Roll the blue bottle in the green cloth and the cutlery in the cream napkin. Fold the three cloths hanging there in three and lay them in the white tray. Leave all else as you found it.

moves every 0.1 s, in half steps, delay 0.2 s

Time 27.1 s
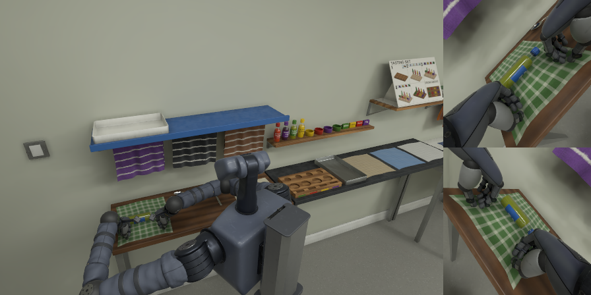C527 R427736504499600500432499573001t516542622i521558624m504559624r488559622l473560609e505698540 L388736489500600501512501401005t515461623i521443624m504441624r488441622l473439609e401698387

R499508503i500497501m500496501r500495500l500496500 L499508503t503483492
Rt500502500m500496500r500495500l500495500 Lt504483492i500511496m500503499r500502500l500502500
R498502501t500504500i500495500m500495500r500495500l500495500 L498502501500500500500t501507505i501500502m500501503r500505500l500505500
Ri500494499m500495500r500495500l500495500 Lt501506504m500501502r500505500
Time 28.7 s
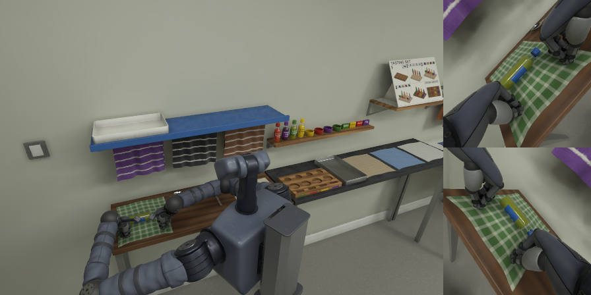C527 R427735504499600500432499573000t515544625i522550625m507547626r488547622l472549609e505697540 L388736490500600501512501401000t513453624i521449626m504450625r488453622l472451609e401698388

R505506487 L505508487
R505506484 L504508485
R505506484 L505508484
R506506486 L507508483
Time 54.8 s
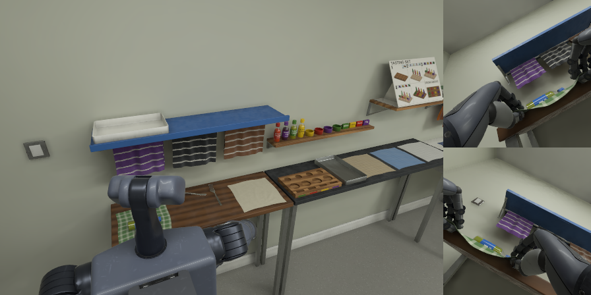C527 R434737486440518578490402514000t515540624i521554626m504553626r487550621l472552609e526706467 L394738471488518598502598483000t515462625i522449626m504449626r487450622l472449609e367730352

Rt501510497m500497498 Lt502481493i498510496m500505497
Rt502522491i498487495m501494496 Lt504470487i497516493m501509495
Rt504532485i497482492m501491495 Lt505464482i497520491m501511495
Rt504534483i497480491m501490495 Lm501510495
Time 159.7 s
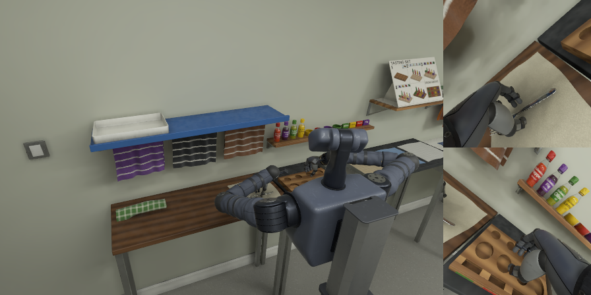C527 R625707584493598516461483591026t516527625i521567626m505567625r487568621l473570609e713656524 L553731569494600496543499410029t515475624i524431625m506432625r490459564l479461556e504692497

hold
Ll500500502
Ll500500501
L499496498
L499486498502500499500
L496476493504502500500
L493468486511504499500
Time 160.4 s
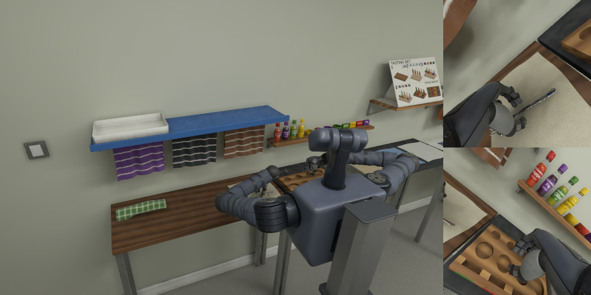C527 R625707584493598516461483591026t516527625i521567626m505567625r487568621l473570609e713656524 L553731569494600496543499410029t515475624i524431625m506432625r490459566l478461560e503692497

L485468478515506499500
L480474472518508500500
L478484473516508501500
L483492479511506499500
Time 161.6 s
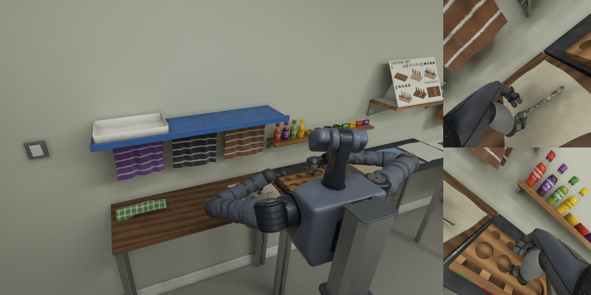C527 R624707584493598516461483590026t516527625i521567626m505567625r487568621l473570609e713656524 L548722562495599514536514408029t515475624i524431625m506432625r490459566l478461560e492692488

R450506476506494504500i500503500l500503500 L491500491505506502500t500504500i500496500m500496500
R446508471506492504500t500497500i500503500m500503500r500503500l500503500 L492500488505506502500
R446510471506492504500m500503500l500503500 L490500485505506502500t500504500i500496500m500496500
R447514470506494504500t500496500i500504500m500504500r500504500l500504500 L491500482505506502500
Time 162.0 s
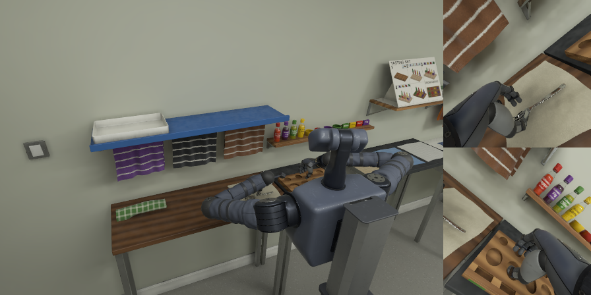C527 R615708580490598520458478588033t515523625i521571626m504571625r487572621l472573609e709658528 L546722561494598517533518407036t515478624i524428625m506428625r490459566l478461560e489691486

R449518469506494504500i500502500r500502500 L488500481505506502500t500504500i500497500m500496500
R451518468506492504500t500495500i500505500m500505500r500504500l500504500e464512527 L488500479505506502500t500503500i500497500
R452518470506492504500t500497500i500502500m500502500r500502500l500502500 L489500477505506502500t500504500i500497500m500497500
R452520470506492504500t501494500i500506500m500506500r500506500l500506500 L488502475505508502500t500504500i500496500m500496500
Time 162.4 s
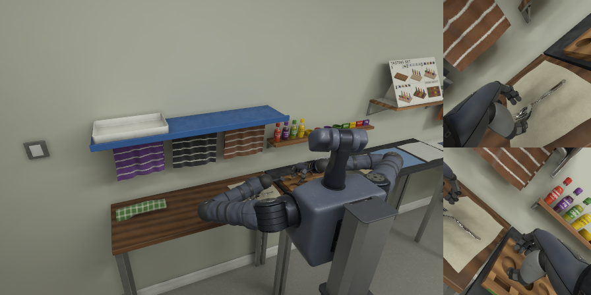C527 R603711573487596524454473584040t515519625i521574626m504575625r487575622l472577610e702661535 L544722557494597522528523407044t515482624i524424625m507424626r490459566l478461560e485691482

R453524468506492504500t501498500i500502500m500502500r500503500l500503500 L486502471508508503500
R456526466507494505500t500493500i500508500m500507500r500507500l501505500 L485506465513508503500t500506500i500494500m500494500
R458530465510494506500t500497500i500503500m500502500r500502500l500502500 L485510461514510502500t500503500i500497500m500497500
R461534466510494506500t500491500i500509500m500509500r500509500l500508499 L485516456514512502500t500508500i500492500m500492500
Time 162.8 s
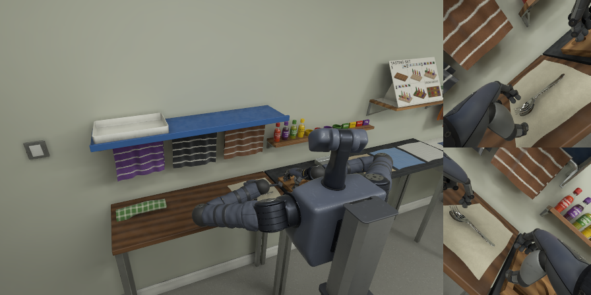C527 R592716567483595528450468580050t515514625i521579626m504580625r487580621l472582610e695665540 L541723551493596528523529407052t515486624i524420625m507419626r490459566l478461560e480692475

R466538468508494507500t500496500i500503500m500503500r500503500l500504500e469536509 L489520454514510502500t500503500i500497500m500497500
R475544468507494505500t500491500i500509500m500509500r500509500l500506499 L493526459513508503500t500509500i500492500m500492500
R483550470506496504500t500495500i500504500m500505500r500504500l500503499 L499532467510508502500t500503500i500498500m500498500e489506459
R493556477t500493500i500506500m500507500r500507500l500506498 L503542479t500507500i500493500m500493500e496510473
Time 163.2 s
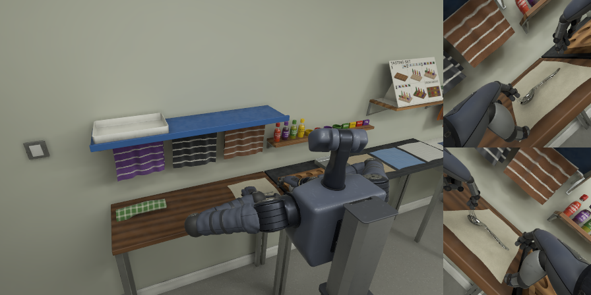C527 R584724560477592533448460575065t515507625i521587626m504587625r487587622l472590609e687674543 L538726542494592538515539409065t515493624i524413625m507413626r490459566l478461560e474693461

R499556485 L501548488e505516484
R500544491 L502542495
R500528496 L501530497
R500514500 L499516498
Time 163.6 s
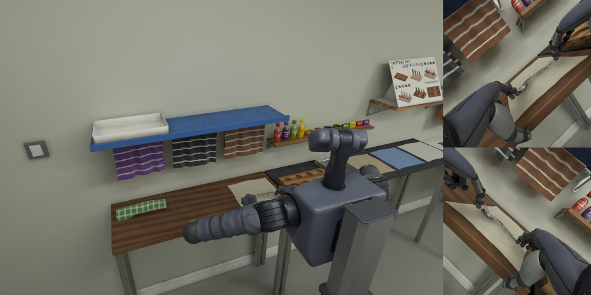C527 R582735555476591534448458574079t515500625i521593626m504594626r487594622l472594607e684682542 L538735538495591542512542410079t515500624i524406626m507406626r490459566l478461560e473695455

hold
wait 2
L501500502
R500500500
R500502500 L500502500
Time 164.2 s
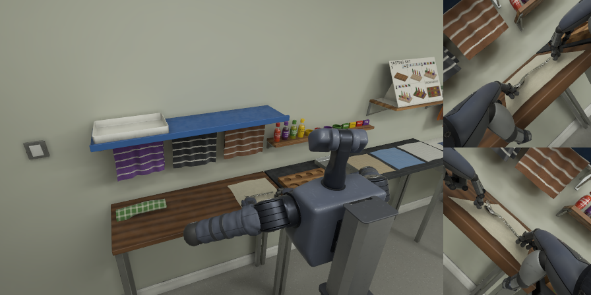C527 R582738555475591534448458574080t515499625i521594626m504594625r487595622l473594607e683685541 L538738538495591541512542410080t515500624i524406625m507405626r490459566l478461560e474697454

L500502500
L500502500
R500500500 L501502502
R500502500 L499504503
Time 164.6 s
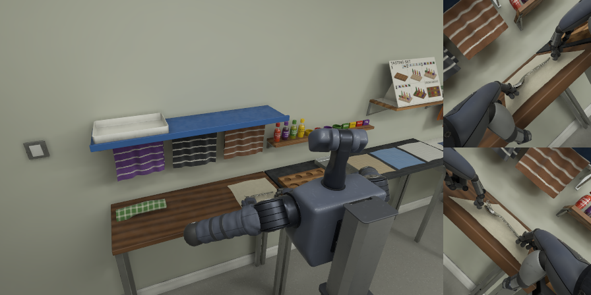C527 R582738555475591534448458574080t515499625i521594626m504594625r487595622l473594607e683685541 L538739538495591541512542410080t515500624i524406625m507405626r490459566l478461560e474697454

L499504503
L499504503
R498500501 L501504502
L500504500
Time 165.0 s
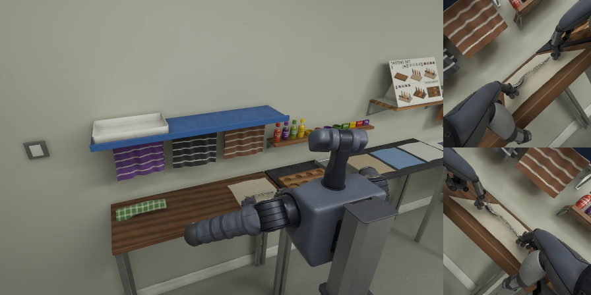C527 R582739555475591534448458574080t515499625i521594626m504594625r487595622l473594607e683685541 L538740539495591541512542410080t515500624i524406625m507405626r490459566l478461560e474697454

R500502500 L500504500
R503502496 L501504497
R504502494 L502502495
R504502494 L503502492
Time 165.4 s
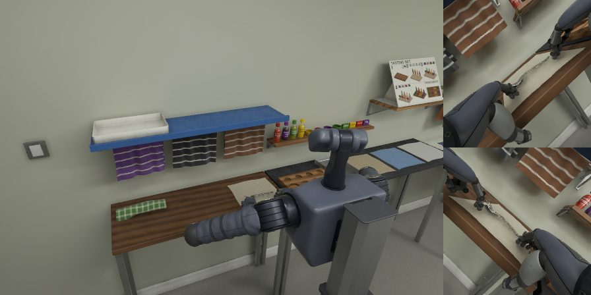C527 R582739555475591534448458574080t515499625i521594626m504594625r487595622l473594607e683685541 L538741539495591541512542410080t515500624i524405625m507405626r490459566l478461560e474698454

R503502492 L505504491
R504502489 L505506488m500501500
R505504487 L506506486
R505506487 L505508484i499502500m499503500
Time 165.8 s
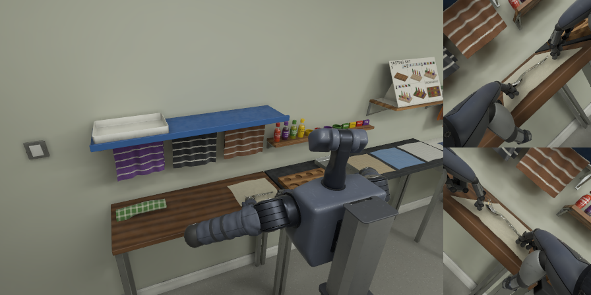C527 R583739554475591534448458574080t515499625i521594626m504594625r487595622l473594607e683686541 L539741537495591542512542410082t515500624i524405625m507404625r490459566l478461560e475699453

R506506486 L507508483m499504500
R506504486 L507510483498500501500m499505500
R505504484 L507512483i500504500m500506500
R505506484 L508512480i500504501m500507500
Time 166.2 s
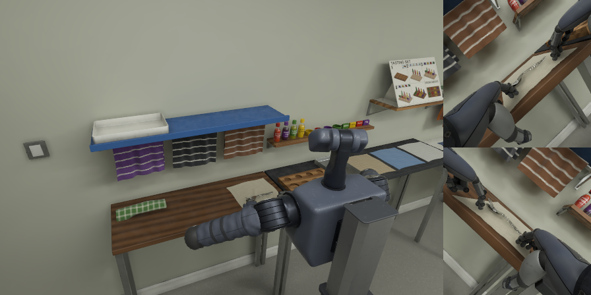C527 R584741551475591534448458574080t515499625i521594626m504594625r487595622l473594607e684687540 L540741534495590543512543411083t515501624i523404625m506402625r490459566l478461560e475700452

R505506484 L508512480i500505501m501508500
R505506487 L506514481i500505501m501508500
R505508487i500499500 L506514481i500507501m501509500
R505508487m500498500 L506516481m500510501
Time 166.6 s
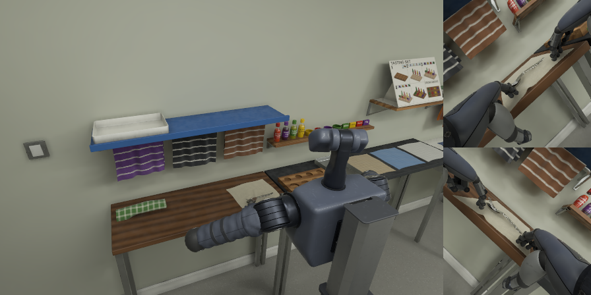C527 R585741547475590535448457574082t515499625i521595626m504596625r487595622l473594607e685689539 L542742531494590544512544411084t515501624i523403625m506402625r490459566l478461560e476701450

R505508487i499497500m500497500 L505516484i500508501m500510501
R504508489m500495500 L504516485m500511501
R503508492i500496500 L505516487i500509501m500512501
R502510495i500495500m500494500 L504516489
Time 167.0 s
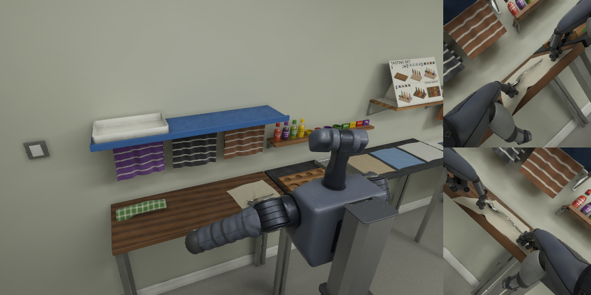C527 R586741544475590535448457574083t515499625i521597625m504598625r487595622l473594607e685690538 L543742528494589544512545411083t515501624i524403625m506402625r490459566l478461560e476702448

R503510496 L503516492i500509501m500513500
Rm501493500 L501516493m500514500
Ri500495501 Li500509501
Rm501492501 Li500509502m500514501
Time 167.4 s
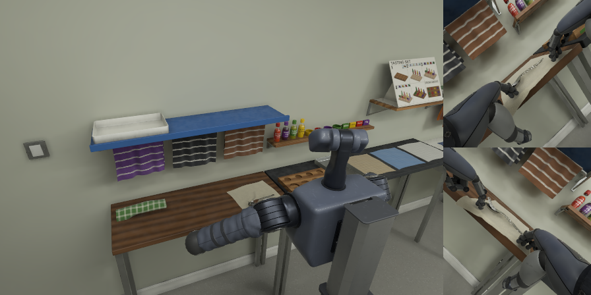C527 R586742543475590536448456573082t515499625i521596625m504597625r487595622l473594607e685691537 L543742526494589545512545412082t515501624i524404625m506403625r490459566l478461560e476703448

hold
Rm500492501
R500506500i501495501
R500498500496498496500m500491501 Lm499513500
R498492505
R494488514494500496500
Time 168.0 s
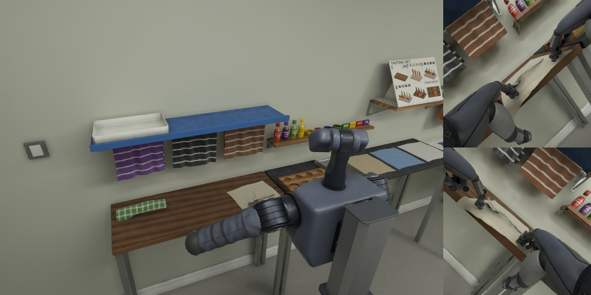C527 R586741543475590536448456573081t515499625i521594625m504596625r487595622l473594607e685691537 L543741526494589545512545412081t515501624i524406626m507405625r490459566l478461560e476703447

R490490525i500501500m500497500 Li500508500
R486494531i499503500m500502500 Lm500513500
R487502529i499504499m500505499
R492512520m500506499
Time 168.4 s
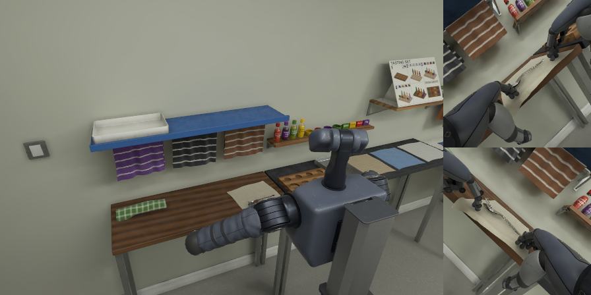C527 R586739546476591533447459574075t515499625i522590626m504588626r487595622l473594607e685689539 L544741526494589545512545412080t515501624i524406626m506405625r490459566l478461560e476703447

R495518509i500501500e495502503
R497518504e495502503 Li500506501
R499516503
hold
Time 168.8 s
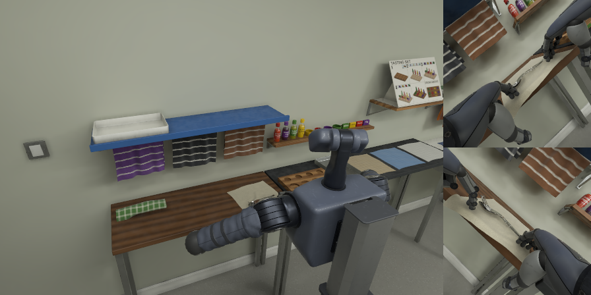C527 R584741550476591533447459574080t515499625i521594625m504595625r487595622l473595607e684688539 L544741526494589545512545412080t515501624i524407625m506405625r490459566l478461560e476703447

Rm500498501
Ri500497500m500497501 Li499506500m499513499
hold
R501510502i500496500 L499518498i499505500
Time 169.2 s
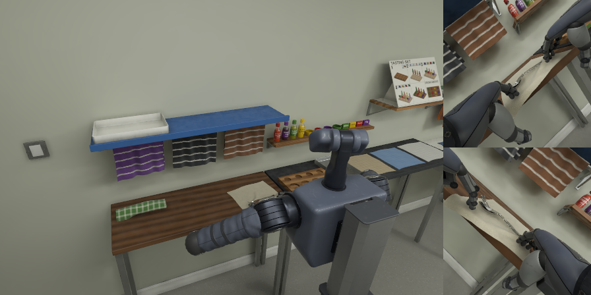C527 R584741550475591534447458574082t515499625i521596625m504597625r487595622l473595607e684689539 L544741526494589545512545412080t515501624i524407625m506406625r490459566l478461560e476703447

Rm500496502 L498516496i500504501m500513500
R502508499i501496501m500495501
R502508499i501496501 L498516496m500512500
R502508499 L498514496i500504501
Rm499494501
R503508496i500496501 L500514496
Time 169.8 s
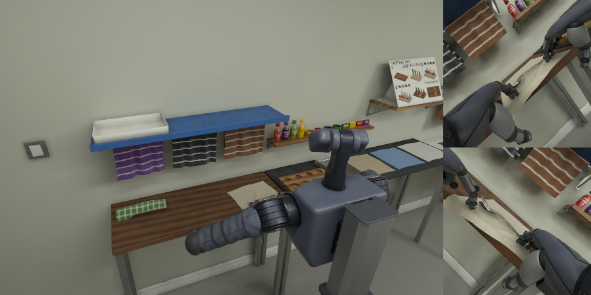C527 R584741550476591534447458574082t515499625i521595625m504597626r487595622l473595607e684689539 L544741526494589545512545411079t515501624i524407626m506407625r490459566l478461560e476703447

R505508493m499493500 Li500504500
R506508490 L500512496m500511501
R505510488m500493500 Li500503500
R506512486 L500514496m500510501
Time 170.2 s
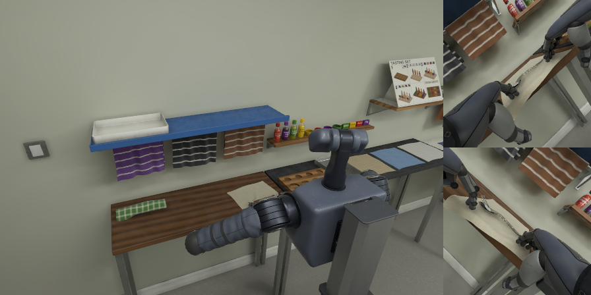C527 R584741549476591534447458574081t515499625i521595625m504595626r487595622l473595607e684689539 L544741526494590544512544411079t515501624i524407626m506407625r490459566l478461560e476703447

R507512483 L500514496
R507512483 L502512495i500501500
R506514486 L502512495m500510500
R508514485m501493500 L500514496
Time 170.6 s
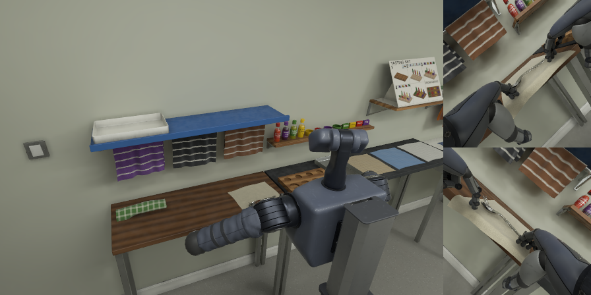C527 R585741547475591534447458574081t515499625i521595626m503595625r487595622l473595607e685690538 L544741525494590544512544411079t515501624i524407626m506406626r490459566l478461560e476703447

R508514485i500495501 L500514496i500501500
R506514486m501492500 L502512495
R505516488 Li499500500
R505514488m500491500
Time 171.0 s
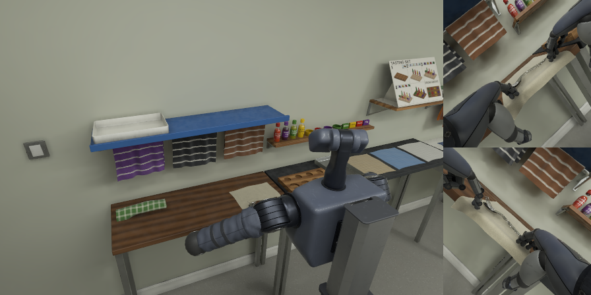C527 R586741544475590535447457574082t515499625i521595625m504596625r487595622l473595607e685691538 L544741525494590544512544411080t515501624i524407625m506406626r490459566l478461560e476703447

Ri501493501 Lm500510499
R504514494i501493500m500490500 L501512497
Ri500492500
Li501500501
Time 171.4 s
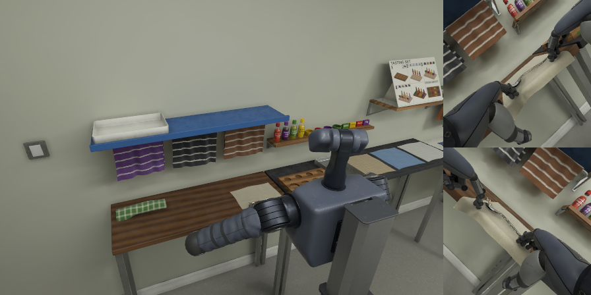C527 R586741543475590535448457574082t515499625i521596626m504596625r487595622l473595607e686691537 L544741524494590544512544411080t515501624i523407625m506406625r490459566l478461560e476703447

Rm500490500
Lm501510500
hold
Ri500494501 Li500501500m500509501
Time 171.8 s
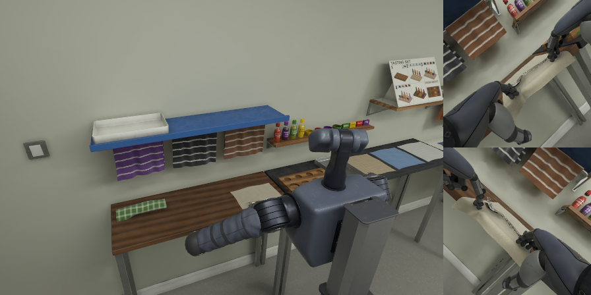C527 R586741543475590535448457574080t515499625i521594625m504595625r487595622l473595607e686692537 L544741524494590544512544411080t515501624i524405626m506406625r490459566l478461560e476703447

Lm500509501
Rm501490501
hold
R503504496499500498500 L500502500499500498500
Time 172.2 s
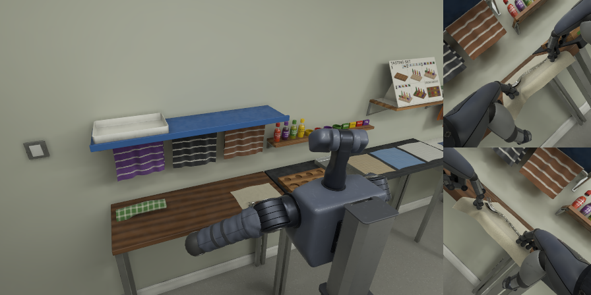C527 R586741543475590535448457573080t515499625i521594625m504595625r487595622l473595607e686692537 L544741524494590544512544411080t515501624i524405626m507406625r490459566l478461560e476703447

R503486496504500503500t500499500i500493501m500491501r500499500l499500500 L500484500504500500500t500498500i500500499m500508500
R503482496512500510500t500501500i500497500m500498500r500494500l500496501 L497480499514500502500t500496501i500499500m500502500
R503490496520500514500t500499500i500502500r500499500l500499500 L496488497524500504500t500498500i500499500
R505500491524500517500t500503500r500499500e507520483 L499500494529500504500t500499500i500503500m500496500
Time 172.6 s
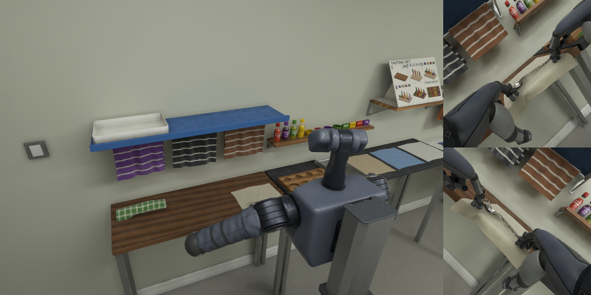C527 R587740542474589537448455573074t515499625i521589626m505588626r487595622l472594607e686692536 L544740524494589545512546412076t515500624i524406626m507413626r490459566l478461560e476703446

R506504490525500519500i500501500r501500500l499503499 L498506492531500505500t500501500i500501500m500499500
R504504489525500519500r500498500 L496506493531500505500t500498500i500504500
R505506491525500519500t500502500i500498500m500499500r500497500l499502500 L497506495531500505500t500496500i499500500m500502500e506510486
R503506492525500519500t500502500r500498500 L498506496531500505500t501488500i499505500m499506499r500500498l500499498
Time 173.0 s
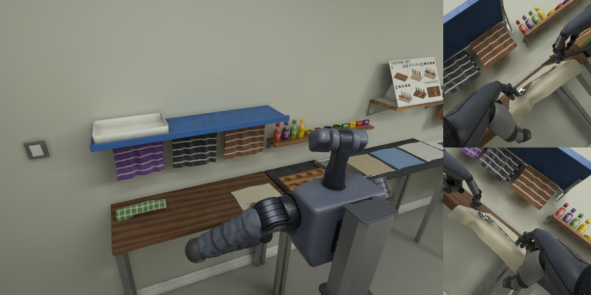C527 R587738541463576553456435562074t515501625i521590626m504590625r488592622l473590609e688696533 L543738523491576565510565425075t515499625i524407626m507410625r490459566l478461560e477705441

R502506495527500518500t500503500m500498500 L499506498531500505500t500498500i500501500m500502500r499500500l501500500
R503506496527500518500 L499508498531500505500t500492500i500505500m500504500r500500499l501500499
R501508497525500519500t500506500i500497500m500498500r500499500l500499500e485522492 L499508498531500505500t500504500i501502500m500498501r500500501l500500501
R500510500525500519500t500501500i500499500m500499500e479522495 L502510499530500503500m500498500
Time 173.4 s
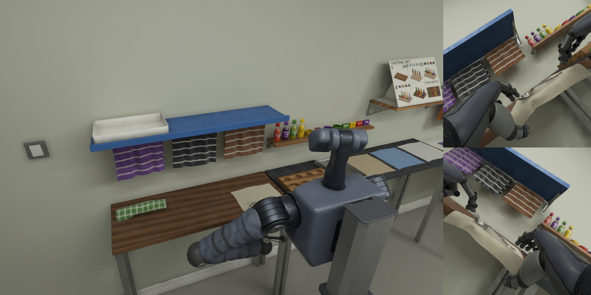C527 R587739540453558566466419547070t515504625i521589626m504589625r488590622l472591608e688702529 L543738523489558581508582443065t515491625i523410626m506414625r490460565l479461559e479708438

R500512500525500519500t500507500i500497500m500497500r500499500e479524493 L501512502530500503500t500504500i500501500m500498500l500500501
R498512501525500519500t501512500i500494500m500495500r500499500 L499512503531500505500i500500499
R498512501524500517500t500501500i500500499m500499500 L499512503531500505500
R498510501520500514500t500495500i500502500m500502500l501499501 L501510502526500503500
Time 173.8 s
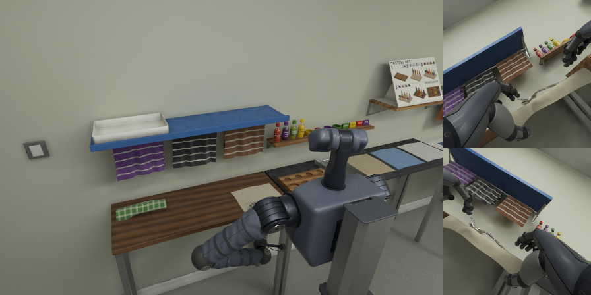C527 R587740540447540575477408533065t515507625i521587626m504587626r488589622l472590608e684707527 L543740524488540591506592461066t515494625i524413626m506412625r490459566l478461559e483712438

R497508504514500511500i500504500 L501508502517500503500i500500501
R499506503510500506500l500500501 L501504502510500502500i500500501
hold
hold
